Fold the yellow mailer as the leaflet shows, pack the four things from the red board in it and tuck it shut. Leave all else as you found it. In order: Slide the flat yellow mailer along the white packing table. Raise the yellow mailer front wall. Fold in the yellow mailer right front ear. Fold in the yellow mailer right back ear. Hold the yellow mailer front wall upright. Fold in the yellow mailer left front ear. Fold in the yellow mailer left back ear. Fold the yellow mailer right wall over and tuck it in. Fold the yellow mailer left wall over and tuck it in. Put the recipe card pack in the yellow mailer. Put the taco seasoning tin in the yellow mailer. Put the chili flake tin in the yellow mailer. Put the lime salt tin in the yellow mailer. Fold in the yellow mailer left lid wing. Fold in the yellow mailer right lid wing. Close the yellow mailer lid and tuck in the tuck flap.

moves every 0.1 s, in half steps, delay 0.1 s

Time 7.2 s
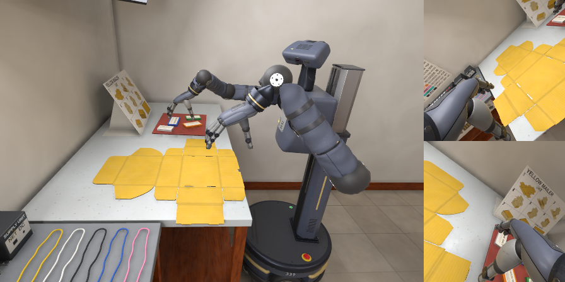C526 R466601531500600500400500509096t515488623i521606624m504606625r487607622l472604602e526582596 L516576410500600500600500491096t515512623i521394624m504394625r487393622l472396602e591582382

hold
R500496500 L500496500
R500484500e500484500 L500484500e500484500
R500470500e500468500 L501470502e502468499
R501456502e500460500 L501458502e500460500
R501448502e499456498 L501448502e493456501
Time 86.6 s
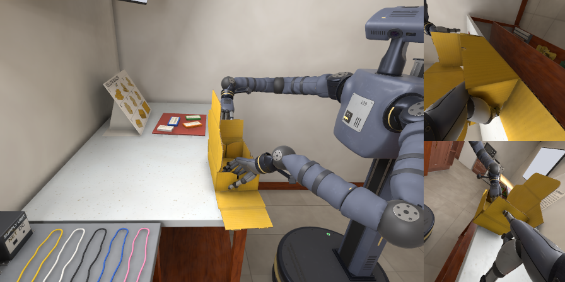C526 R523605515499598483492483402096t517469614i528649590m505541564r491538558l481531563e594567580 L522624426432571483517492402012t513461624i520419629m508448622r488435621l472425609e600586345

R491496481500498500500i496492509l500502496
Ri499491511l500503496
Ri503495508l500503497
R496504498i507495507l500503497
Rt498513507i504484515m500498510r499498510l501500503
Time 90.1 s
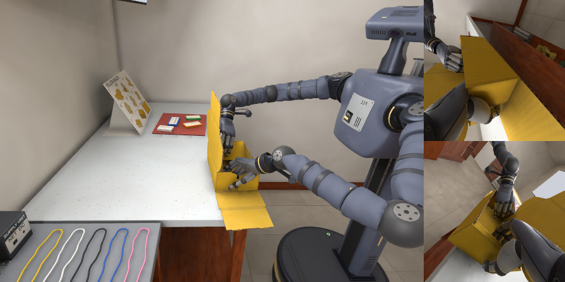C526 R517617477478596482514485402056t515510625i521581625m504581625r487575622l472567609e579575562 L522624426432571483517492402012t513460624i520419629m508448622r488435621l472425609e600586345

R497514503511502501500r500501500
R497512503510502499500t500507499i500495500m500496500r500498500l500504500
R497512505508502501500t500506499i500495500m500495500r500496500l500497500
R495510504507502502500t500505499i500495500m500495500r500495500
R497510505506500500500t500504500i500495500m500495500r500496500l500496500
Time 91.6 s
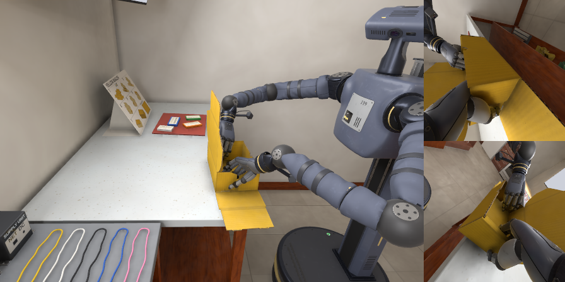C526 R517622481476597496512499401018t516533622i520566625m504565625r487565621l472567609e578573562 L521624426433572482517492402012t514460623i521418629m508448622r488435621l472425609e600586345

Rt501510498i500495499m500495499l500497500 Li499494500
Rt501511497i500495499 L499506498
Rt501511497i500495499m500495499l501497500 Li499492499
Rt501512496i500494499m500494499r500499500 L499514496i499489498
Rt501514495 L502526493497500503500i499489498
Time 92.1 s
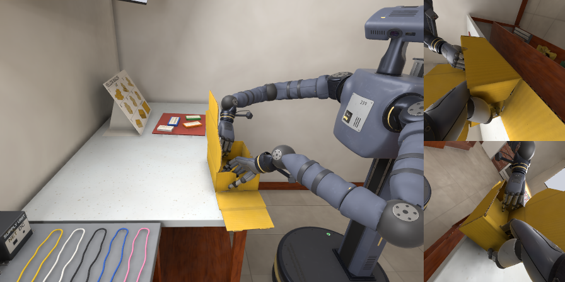C526 R517622482476597496511499401009t516537622i521561624m504561625r487565621l472562609e578572562 L521624427432571483517492402015t514460623i522411628m508448622r488435621l472425609e600586345

Rt501515494i500494498m500494498l500498500 L502530493495500504500
R499504496502500499500t502516494i500494498r500499500l500498500 L502530493i498495499
Rt502516494m501494498l500498500 Li498495499
R497502497t502517493i500493498r500499500 L500530494498500501500
R499502498t502519492i500492498m501493498r500498500 Li497495499
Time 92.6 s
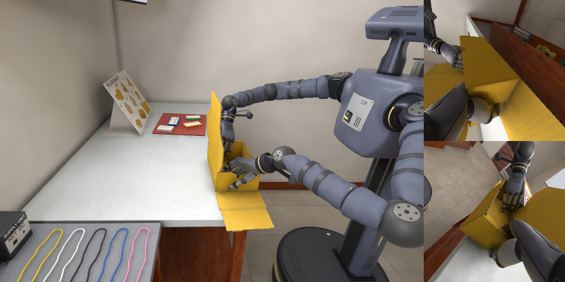C526 R517622482476597497511499401005t516539622i521558624m504559625r487564621l473560609e578572562 L522624426432571482517492402018t514460623i521405627m508448622r488435621l472425609e601586345

R497502500t502520491l500498499
R497502503t503521491i499490497m500492497 Li496495499
R497504503t503523490i499489496m500491496r501498500
R495504504i499488496m500490496
R495504504t503524489i499487495m500489496r500498500l501498500
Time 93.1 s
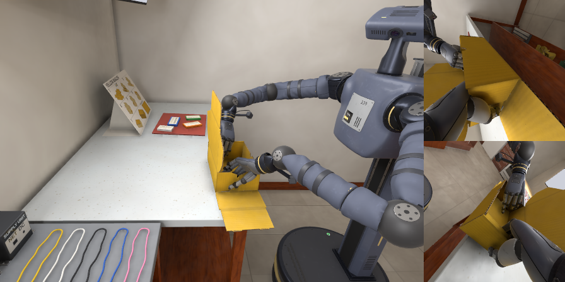C526 R517622482476597496512499401004t516540622i521559625m504559625r488561621l472560609e578572562 L522624426432571482517492402022t513460624i520398625m508448622r488435621l472425609e600586345

Rt503525488i499486494m500488495r500498499
Rt503526487i499485494r500497499
hold
Rt504528486i500484494m501487494l501497499
Rt504529485i500483493
hold
Rt505530483i500482492m502486493
R494504505503504503500t502516493i501491497m501493497r500499500l500499500
R492502507505504509500t501500500i501500500m499500500r501500500l501500500
R492502509507506515500t500498500i500501500m499501500r500501500l500501500
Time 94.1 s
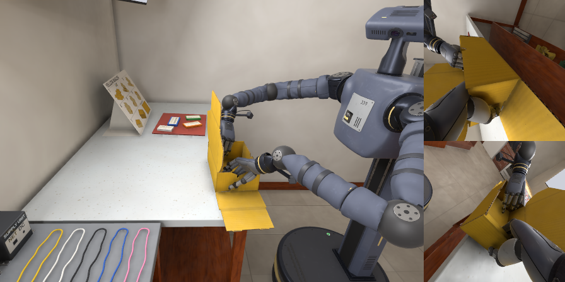C526 R517622482474597497512500401004t516540622i520559625m504560626r488561621l472560610e579572563 L522624426432571483517492402022t513460624i520398625m508448622r488435621l472425609e600586345

R491502511506506516500t500497500i499502500m499502500r500503500l500502500
R489500512507506515500t499496500i499502499m500502499r500503500l500503500
R489500512507506515500t499490501i499506500m500506499r500506499l500508499
R489498512507506518500t499481501i500516499m501512498r500510500l501515499
R491498511507506518500t500476502i501525499m501521498r500518500l501524498
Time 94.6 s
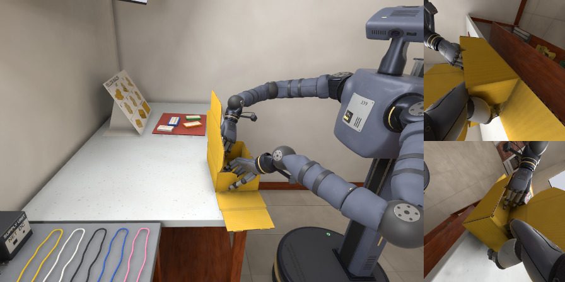C526 R516621484461592505507508401021t515533623i520569625m503569626r488569621l472569609e580571565 L522624426432571482517492402022t513460624i520398625m508448622r488435621l472425609e600586345

R491500508506506516500t500481501i502522498m502519497r500523499l501518499
R493500504505504515500i501506500m501512499l500507500
R494500502507504515500i500496501m501503500
R494500502507504515500t500498500i500493501m500498501r500496500
R493500504507504515500i500494501m500495501r500491501
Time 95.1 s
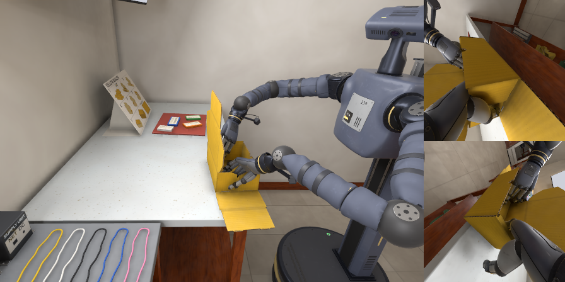C526 R514620486448585512501515401063t515511624i521588625m505590624r488594620l473587609e582570568 L522624426432571482517492402022t513460624i520398625m508449622r488435621l472425609e600586345

R494502505506504513500i500494500m499495501e504494507
R494502505506504513500
R493500504507504515500i500495500
R493502504506504516500m500498500
R491502508506506516500m500497500
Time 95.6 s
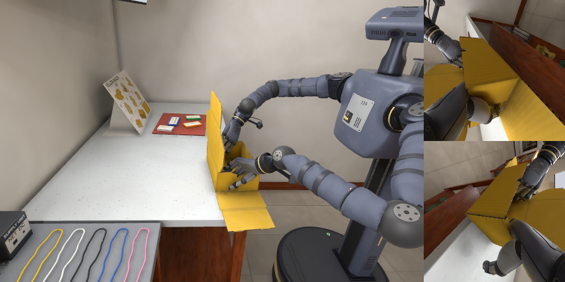C526 R513620487437576519495521402061t515510624i522585625m504586625r488586622l473587609e582570569 L522624426432571482517492402022t513460624i520398625m508449622r488435621l472425609e600586345

R491506508505506512500i499495500r499498500
R491514508m500495500
R492520509
R492526509503502500500i499494501m500495500r500497500
R492532509m500495500
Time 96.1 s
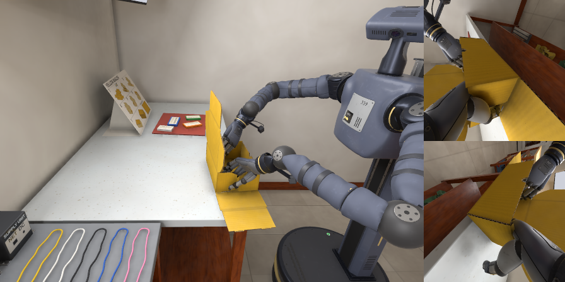C526 R513620487433571521492521403061t515510624i521585625m504586625r487585622l473587609e583572569 L522624426432571482517492402022t513460624i520398625m508448622r488435621l472425609e600586345

R492538512
R492540515i500495500
Rr501500500
Ri500497499m500498499r500501500
Ri500498499
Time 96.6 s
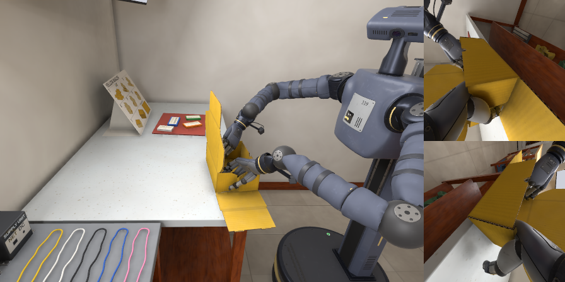C526 R513622486434572522491522403058t515510624i520582626m504583626r488583622l473587609e583573568 L522624426432571482517492402022t513461624i520398625m508448622r488435621l472425609e600586345

Ri500499499r500501500
Rm500499500
Ri501499500
R492530518t500509500m500499500r500491500l499492500
R492524518t500512500i501500500m501500500r500488500l499488500
R490520519t500512500r500496500l500489500
R490514519t501500500i500497500m500499500r500499500l500500499
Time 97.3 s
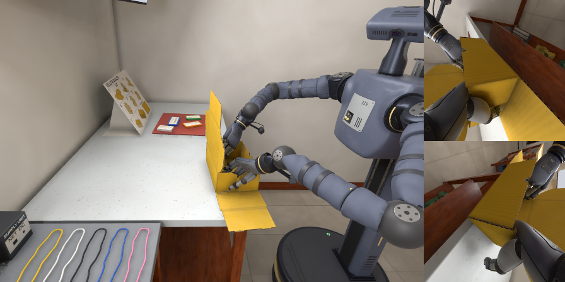C526 R513622486435572523491523403050t515519624i521583625m504583625r487581622l472578609e582573567 L522624426432571482517492402022t513461624i520398625m508449622r488435621l472425609e600586345

R490514519t501507499i500492500m500496500r500498499l500502500
R489514520t502519495i499485499m500492499r500496499l500501500
Rt502528491i499481497m500490498
Rt502521493i499482497m500491498r500495500l500498500
R490514519t501514495i499477496m500486498
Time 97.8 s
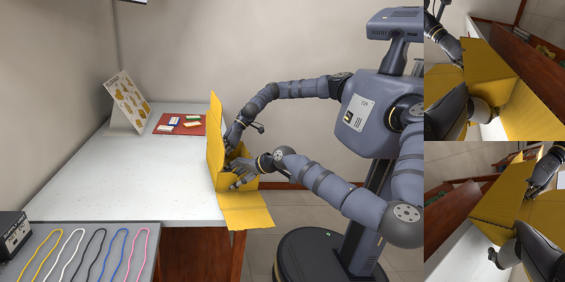C526 R513622487434571522492523403022t517542618i521578625m504580625r487580621l472579609e583573568 L522624426432571482517492402022t513461624i520398625m508449622r488435621l472425609e600586345

Ri499478496m500486498r500496500l500498500
R489516518t500505499i499478496m500487498r500495499l500498500
R487520519t500500501i500480496
R487526519t499496502i500484497m500491498r500497500l500498500
R487532522t499490504i500488498m500493499r500499500
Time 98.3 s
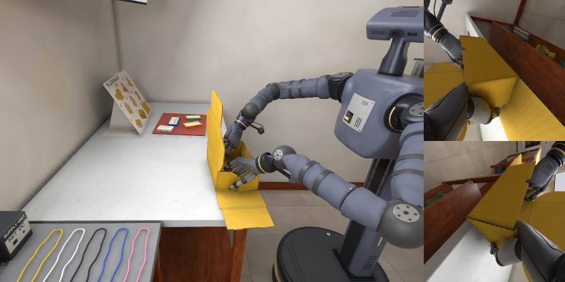C526 R514622486433572520493521402010t517549617i521574625m504574625r487575621l473576609e583573568 L522624426432571482518491402023t513461624i520398625m508449622r488435621l472425609e600587345

R487534522t499487505i499491499m500495500
Rt499487505i499493499m500496500r500499500
Rt499489503i500494499m500497500
Rt499492502i500495500r500500501
Rt500494501
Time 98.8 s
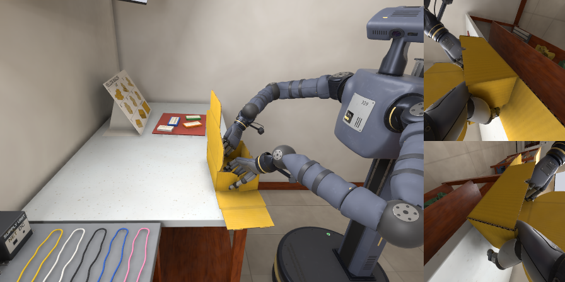C526 R514623486434572520493521402027t515532623i521574625m504575625r487575621l473575609e583573568 L522624426433572481518491402023t513461624i520398625m508448622r488435621l472425609e600586346

Rt500499500i500494499r500499500
Rt501504499i500492498m500495499
R489534520t501507498i500491498r500498499l500499500
R489536518t501509497i500489498m500494498
R487540516t501508498i500489498m500494499r500498500
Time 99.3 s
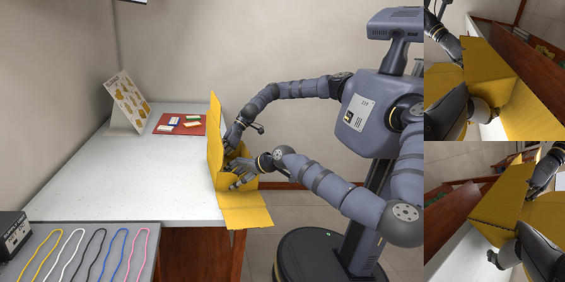C526 R514623486434572521493521403026t516534622i521574625m504575625r487575621l473575609e583573568 L522624426433572481518491402023t513461624i520398625m508448622r488435621l472425609e600586346

R489542515l500499500
R491546513t500502500
R489550512t500499500r500498500
R491550511t500496501i500493499m500496500
Rt499494502i500495500m500498500
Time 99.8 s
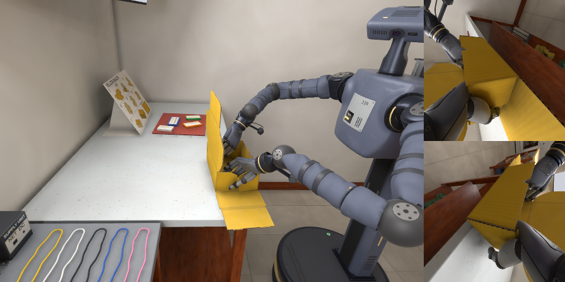C526 R514623486434573519494520402020t516538621i521572625m504573625r487573621l473574609e583573568 L522624426433572481518491402023t513461624i520398625m508448622r488435621l472425609e600586346

R491550513t499494502i500496500
Rt500495502
R489550512t500496501i500497500m500499500
Rt500496501i500498500
Rt500496500
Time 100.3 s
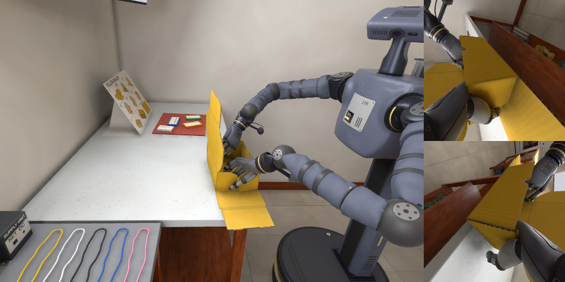C526 R514623485435574519494520402029t515529624i521572626m503573625r487573622l473574609e583573568 L522624426433572481518491402023t513461624i520398625m508448622r488435621l472425609e600586345

Ri500498499m501499500
R489548512
R488542513i500499500 L498528494i501499500
R488532513t500501500i500500501m499500500r500499500 L498526494
R488520513507502508500t500500501i500501500m499501500r500502500l500502500 L498522494
